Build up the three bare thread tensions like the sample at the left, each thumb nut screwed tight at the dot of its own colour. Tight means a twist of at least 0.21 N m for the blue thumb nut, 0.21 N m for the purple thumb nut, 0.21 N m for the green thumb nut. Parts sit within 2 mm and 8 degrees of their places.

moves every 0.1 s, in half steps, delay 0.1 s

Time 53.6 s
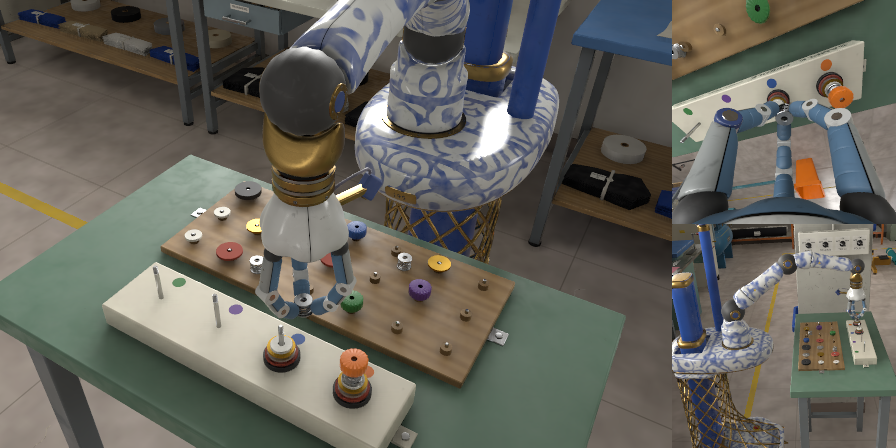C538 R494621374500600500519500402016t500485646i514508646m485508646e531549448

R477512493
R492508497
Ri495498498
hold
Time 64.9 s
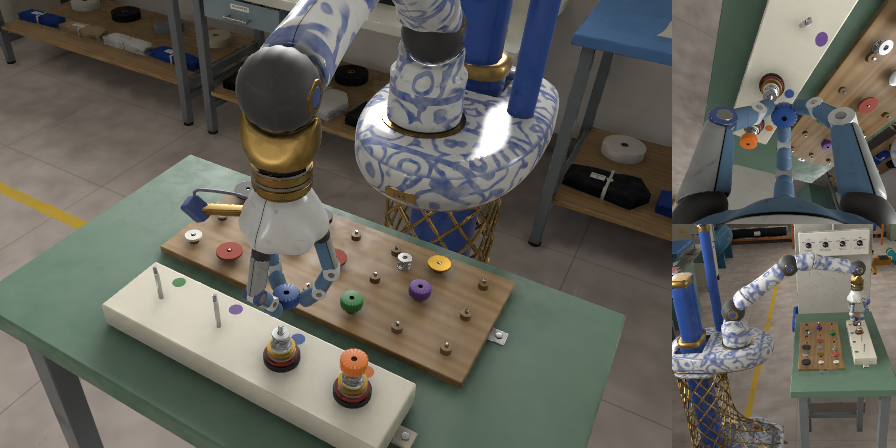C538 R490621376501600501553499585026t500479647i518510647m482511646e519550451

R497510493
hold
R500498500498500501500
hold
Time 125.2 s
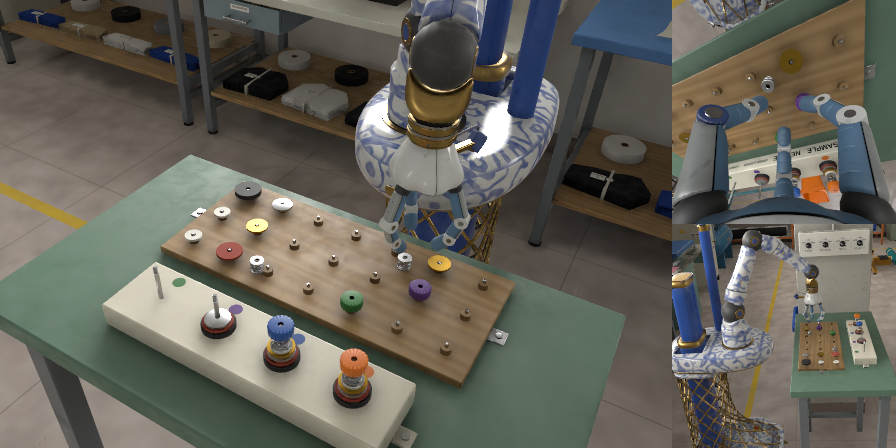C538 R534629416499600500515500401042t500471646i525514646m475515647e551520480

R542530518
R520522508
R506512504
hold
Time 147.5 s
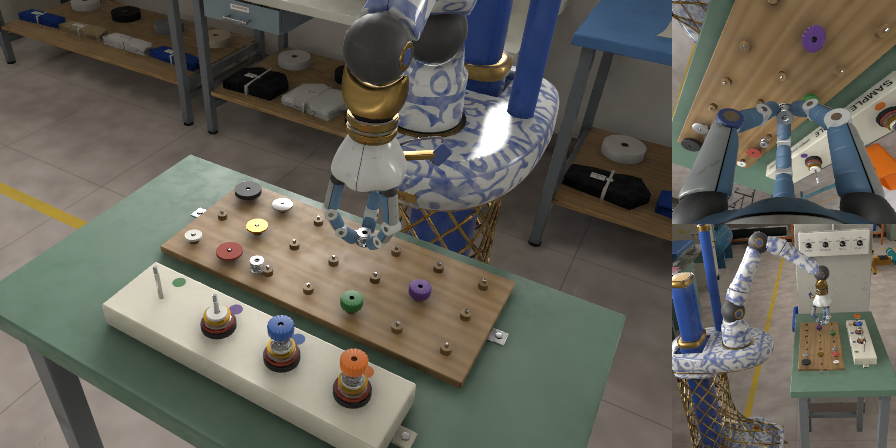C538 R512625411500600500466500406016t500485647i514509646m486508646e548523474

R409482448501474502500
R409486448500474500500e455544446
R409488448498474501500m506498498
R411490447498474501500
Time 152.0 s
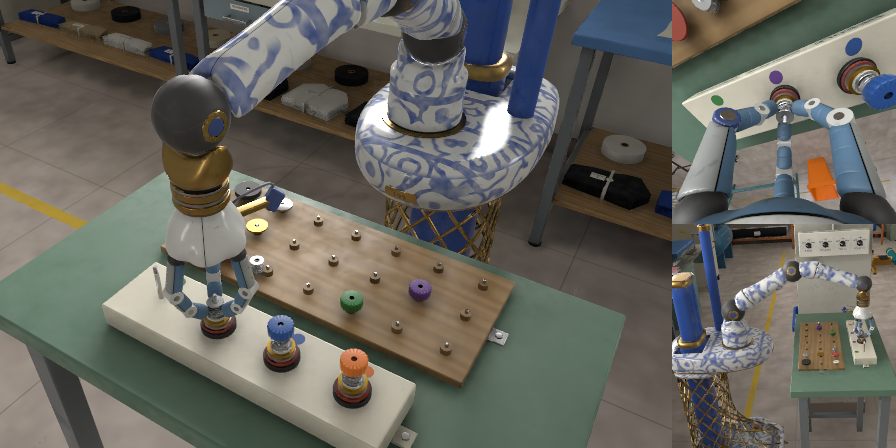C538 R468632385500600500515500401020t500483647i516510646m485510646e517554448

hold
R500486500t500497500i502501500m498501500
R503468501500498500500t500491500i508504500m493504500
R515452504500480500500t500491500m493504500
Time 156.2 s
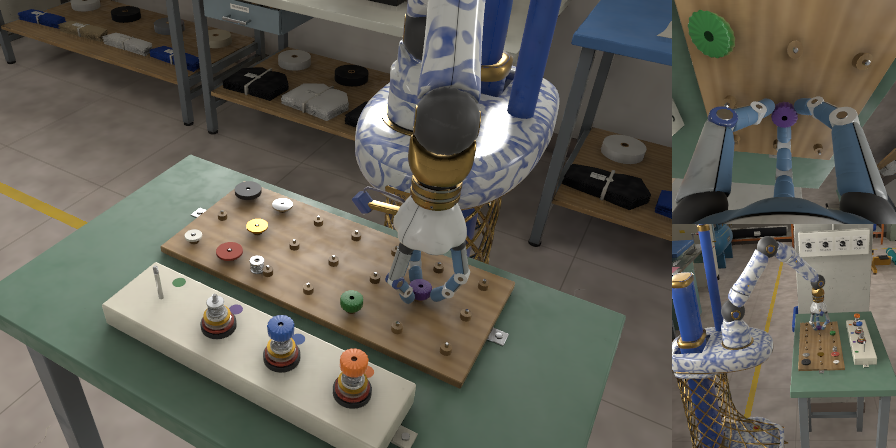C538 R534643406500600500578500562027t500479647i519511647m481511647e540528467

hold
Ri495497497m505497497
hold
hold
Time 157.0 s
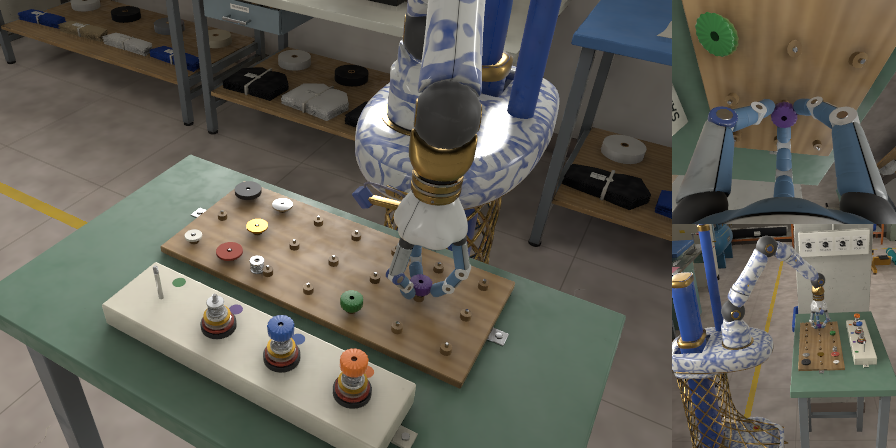C538 R533640405500600500578500562026t500479647i518510646m482510646e540527469

R441436484500496500500
R422450475500494500500
R409464472502492499500
R405472472502492499500
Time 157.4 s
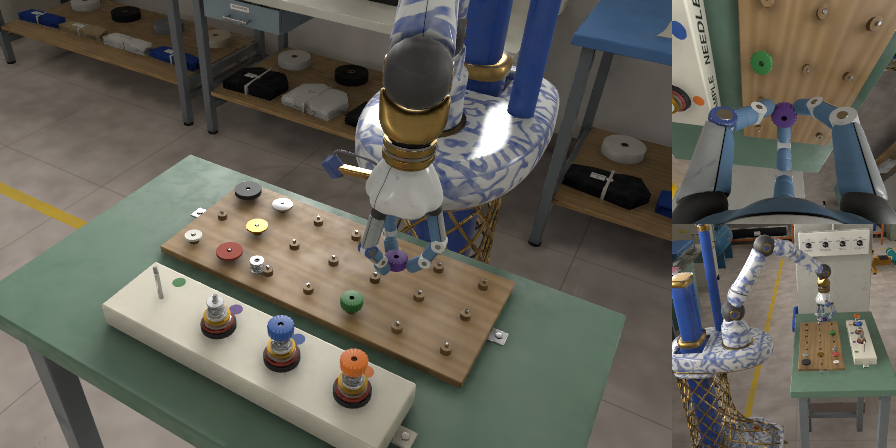C538 R522627402500600500577500564026t500479647i518511646m482511646e536525472

R404478470500492500500
R404482470499490503500
R405486472499490503500
R403488473500490500500
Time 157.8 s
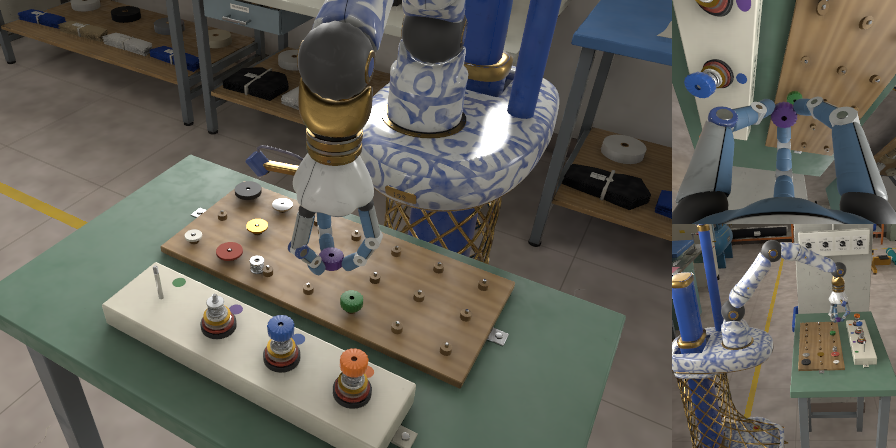C538 R501622395500600500572500569026t500479647i518511646m482511646e526531466

R402494471500490500500e454548464
R404500470498490501500e454556464
R417506475499490503500
R431512480499492503500
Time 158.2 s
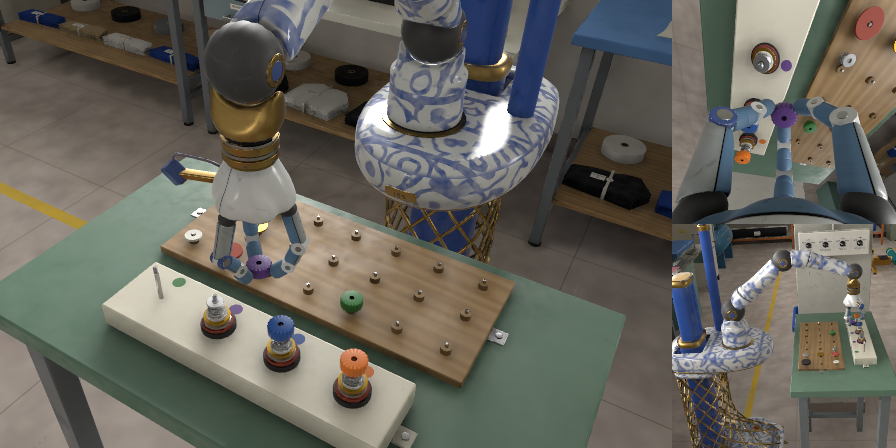C538 R480620388501600500567499575026t500479647i518511646m482511646e516542459

R456514486498494501500
R479516492500496500500
R493510499
R500504500498498501500
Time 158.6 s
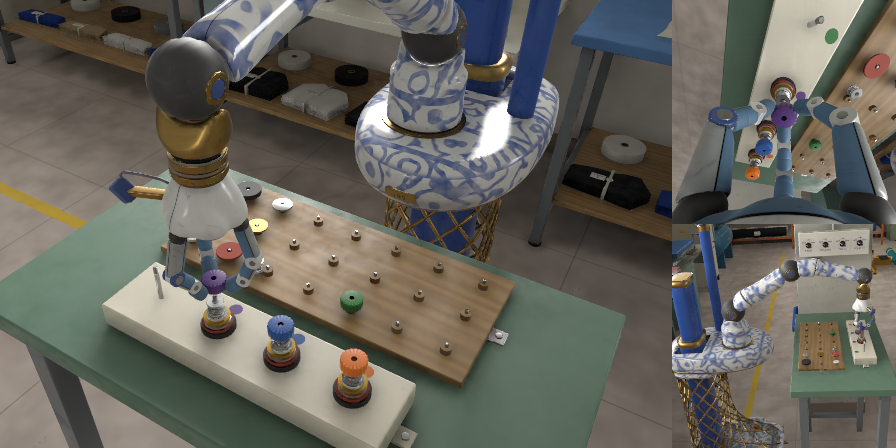C538 R469623385500600501563499578026t500479647i518511646m482511646e509551455

hold
R500498500
hold
hold
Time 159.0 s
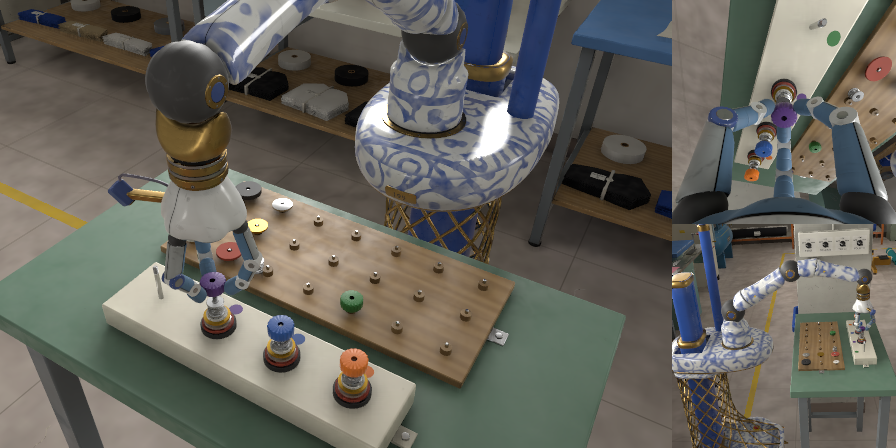C538 R469624385500600500562500579026t500479647i518511646m482510646e509551455

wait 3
R500502500
R502506499
R502510499
R500510500
R500506500
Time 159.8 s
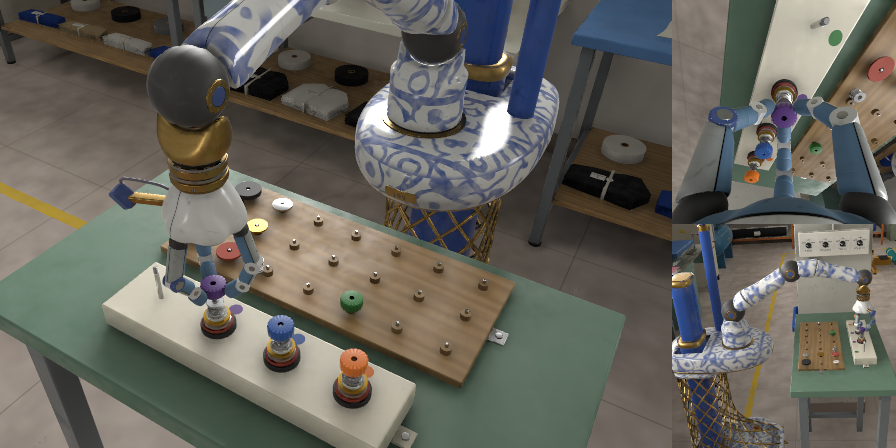C538 R469625385500600500562500578026t500479647i518511646m482511646e509551455

R500506500
R500506500
R500506500
R500506500
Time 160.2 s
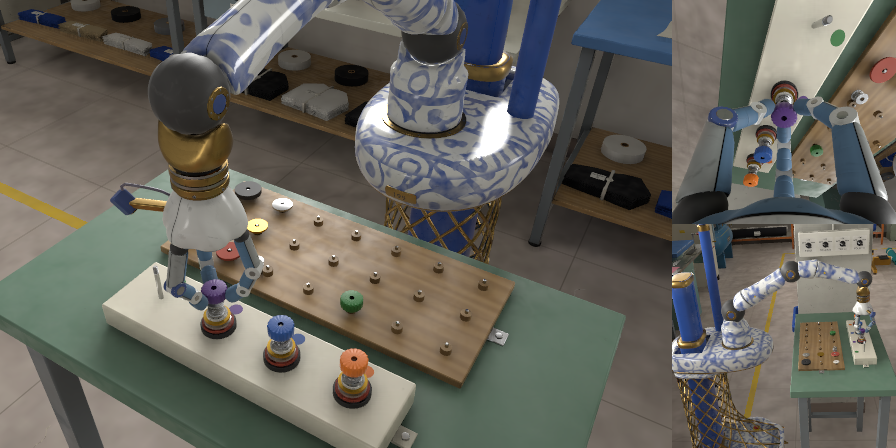C538 R469627385500600500562500578026t500479647i518511646m482511646e509551454

R500508500
hold
hold
R501502502500550500500t500506497i493496498m506496498
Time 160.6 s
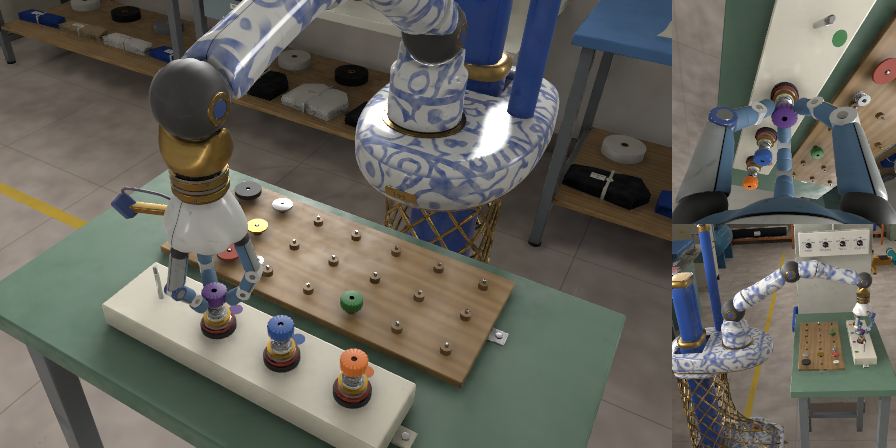C538 R469628385500600500562500578026t500480646i518511646m482511646e509552454

R501502502500600500500t500511495i487492495m512493495
R501502502500618500500t500515493i483490491m517490492
R500502500500620500500t500515493i482491491m516490491
R500502500500620500500
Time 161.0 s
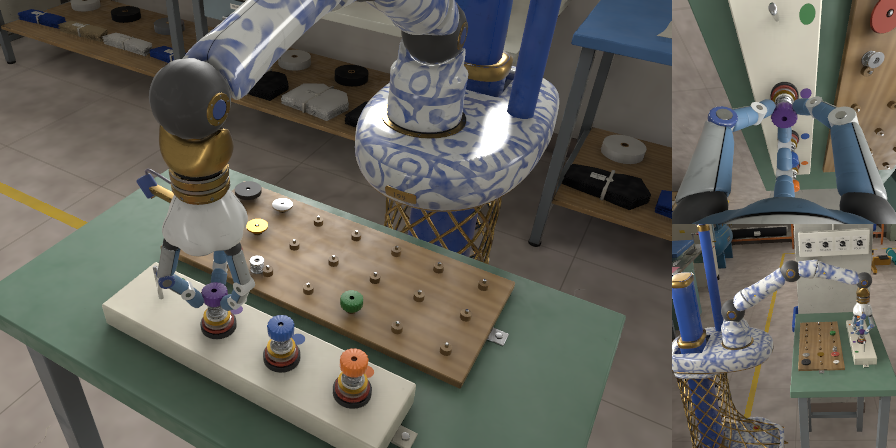C538 R469628385500600500595500531024t500480646i518509646m483511646e511552453

R500502500500620500500m515489491e520506486
R500502500498620501500
R502502499498620501500
R502500499500620500500
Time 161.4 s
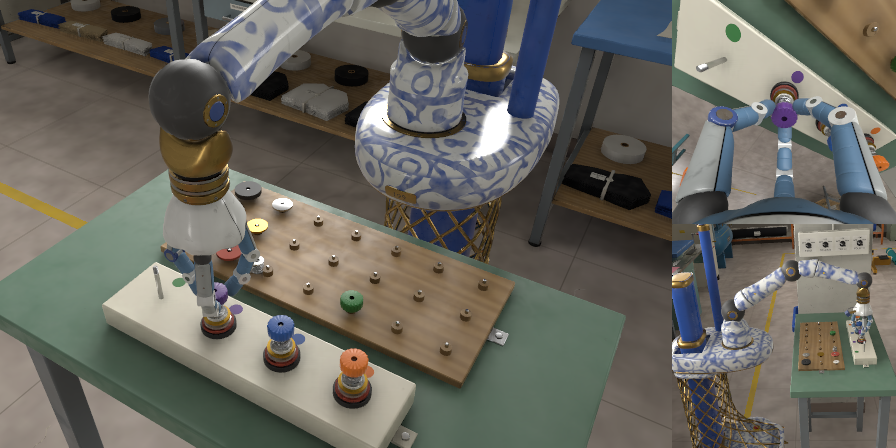C538 R469628385500600500583500445024t500480646i518509646m483511646e515552451

R502500499500618500500
R502502499498618501500
R500500500498618501500
R502500499500618500500e518510487
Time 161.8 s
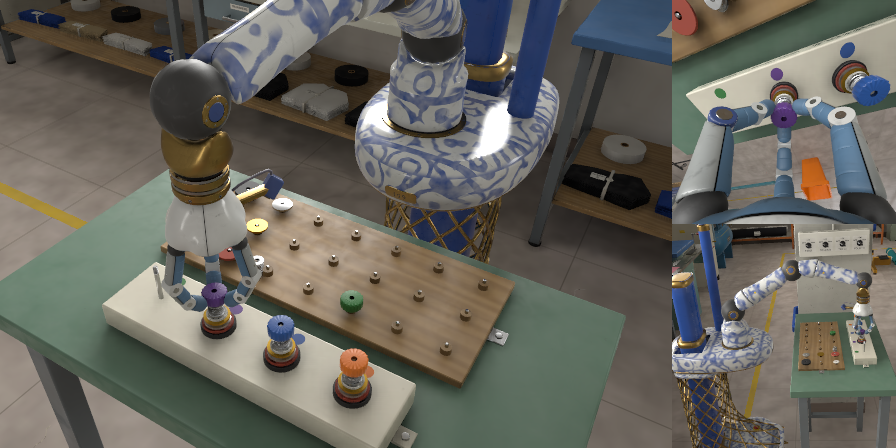C538 R469628385500600500508500400024t500480646i518509646m483511646e518553449

R502500499500620500500
R502500499498620501500
R500500500498618501500
R500500500498618501500
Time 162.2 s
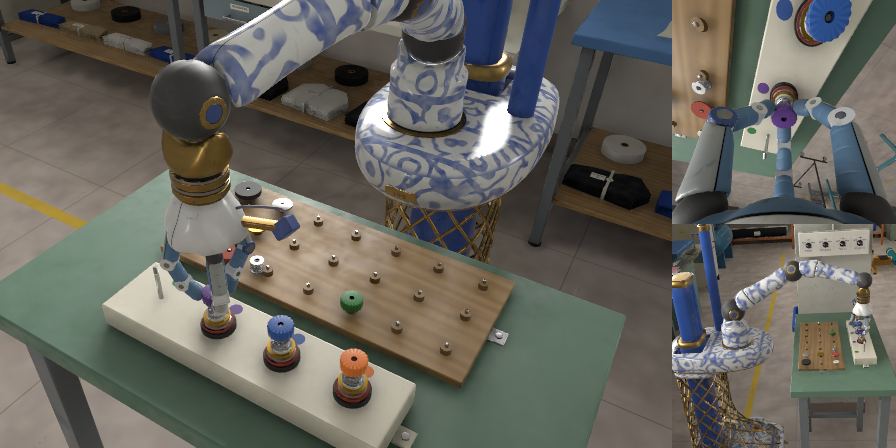C538 R469628385500600500427500432024t500480646i517510646m482511646e521555446

R500500500499618503500
R500500500501618502500e516516488
R500500500500618500500i483492491m516488491
R500500500498618501500
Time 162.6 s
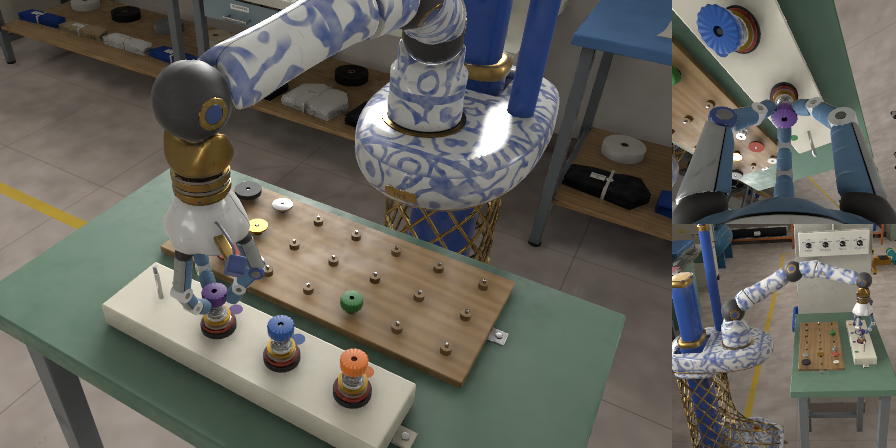C538 R469628385500600500401500514024t500481646i517510646m483511646e523558444

R500500500498618501500
R501500502498618501500
R503500501499618503500
R503500501501620502500e513518490
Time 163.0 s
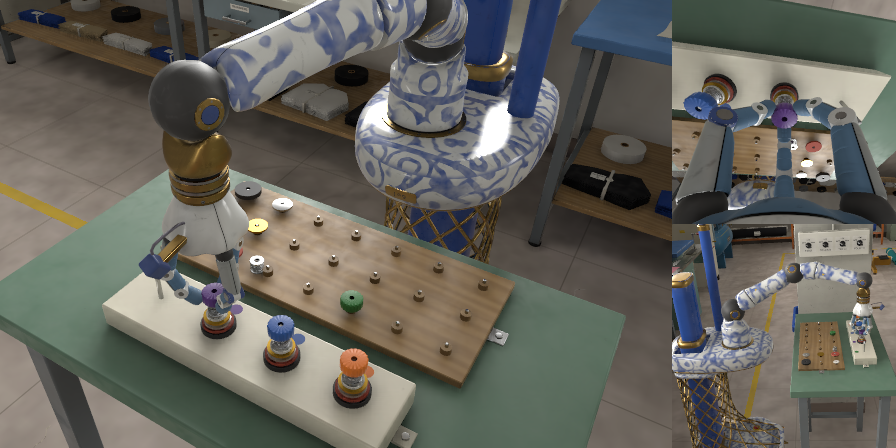C538 R469628385500600500449500586024t500481646i517510646m482511646e525559443

R501500502500614500500t500511495i486493493m512491494
R501500502500590500500t500504498i495498498m504497498
R503500501500554500500t500499500i500501500m499500500
R502500499500482500500t500499500i500501500m499501500
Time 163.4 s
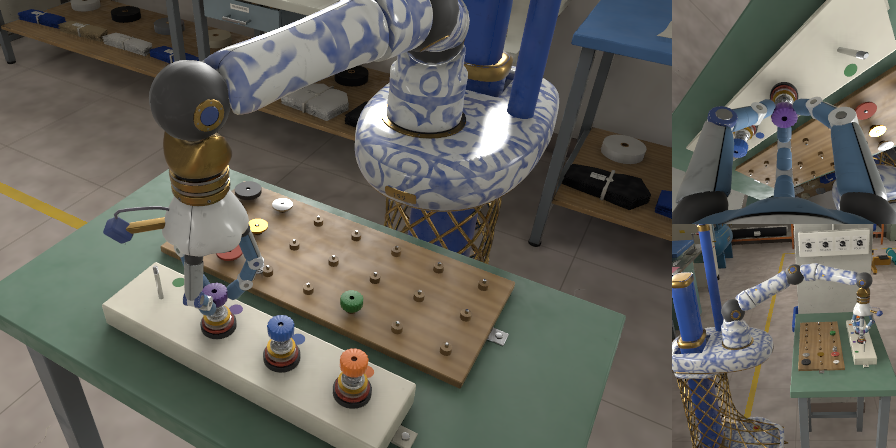C538 R469628385500600500527500596025t500480646i518510646m483511646e527562441

R500500500500416500500t500499500i500502500m498501500
R500500500500386500500t500498500i501501500m497501500e495490504
R500500500502380499500t500497500i503500500m497502500
R500500500502380499500i503500499m498501500
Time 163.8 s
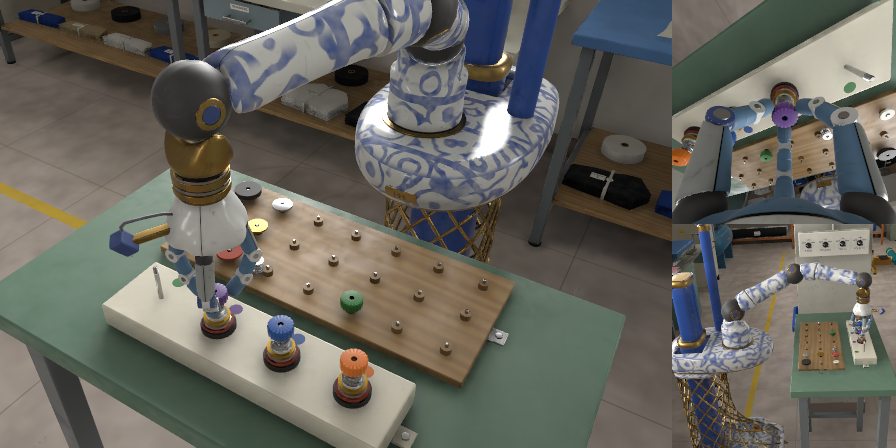C538 R469628385500600500483500599030t500478646i520513647m480512646e527561442

R498498501502382499500
R498498501502382499500t500499500i501501500m499500500
R500498500501382497500t500498500e493492508
R500498500501382497500i501501501m499501501
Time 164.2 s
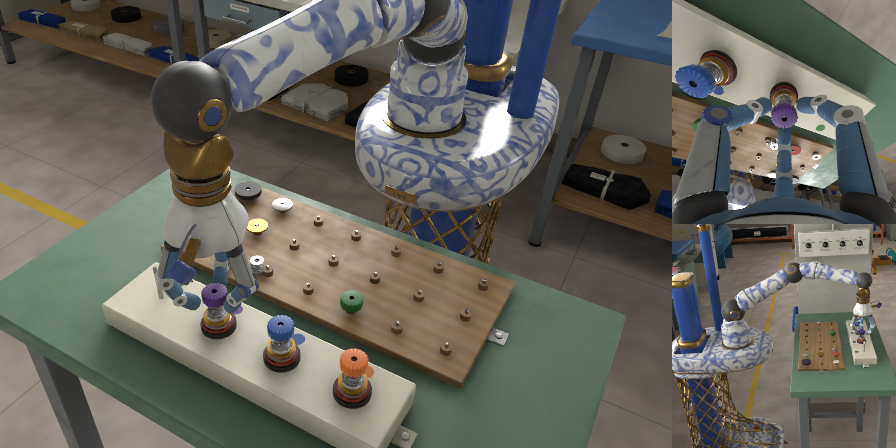C538 R469628385500600500412499548035t500475646i522513646m478513646e524559444

R500500500500382500500
R500498500500382500500m499500500
R501496502502382499500
R498498501502382499500
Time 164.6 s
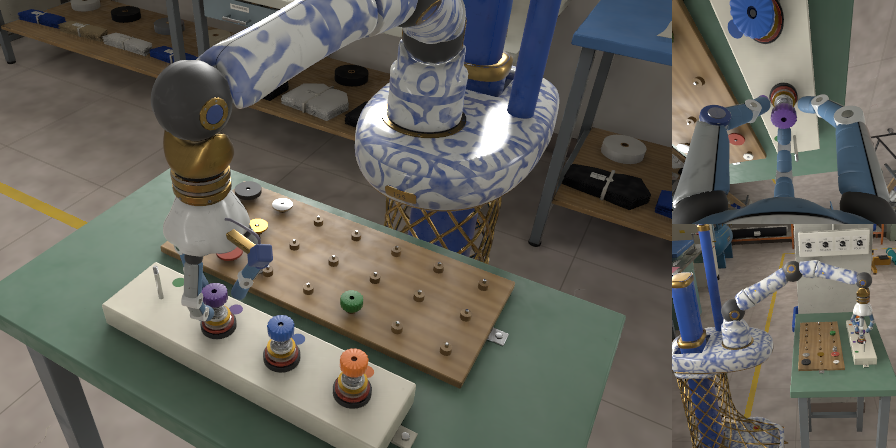C538 R469628385500600500408500461037t500473646i523513647m477514647e522556445

R500498500502382499500
R501496502502382499500e490494507
R500498500502382499500
R500498500502382499500
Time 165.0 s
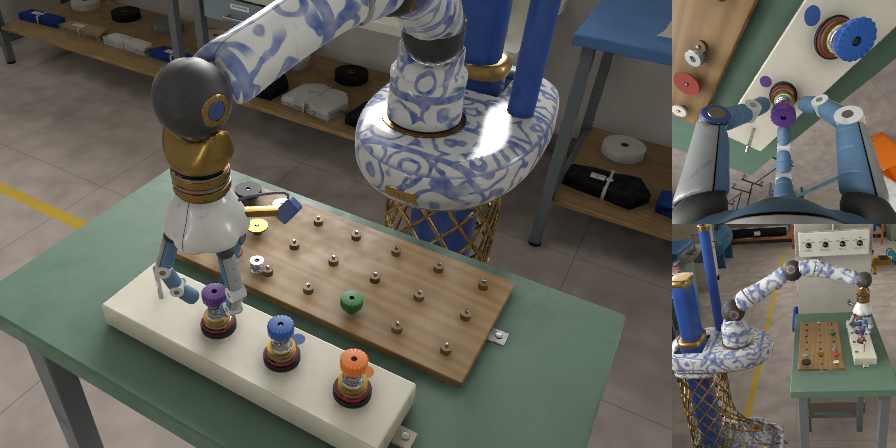C538 R469627385500600500473500404037t500473646i523514647m477513646e519554448

R498496501502382499500
R498498501502382499500
R500500500501382497500
R500500500501382497500
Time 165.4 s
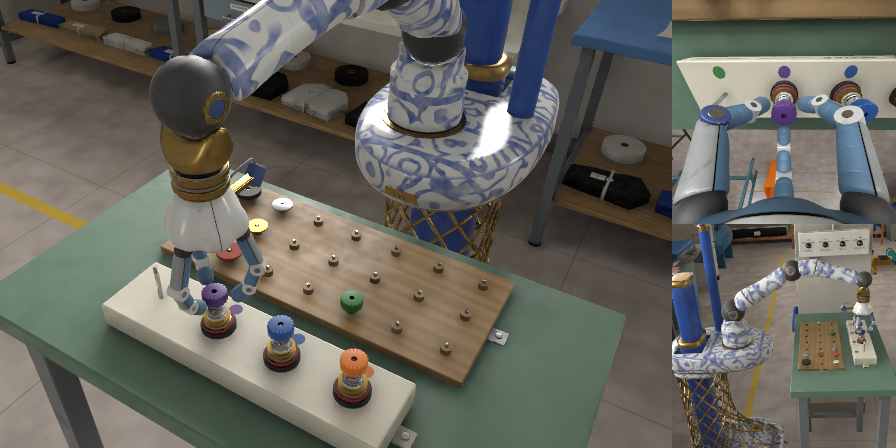C538 R469627385500600500558501419037t500473646i523513647m477513646e516553450

R500500500500382500500e492494506
R500500500500382500500
R503498501500386500500t500502500i497498500m502499500
R498498501500412500500t500504500i495497500m504498500
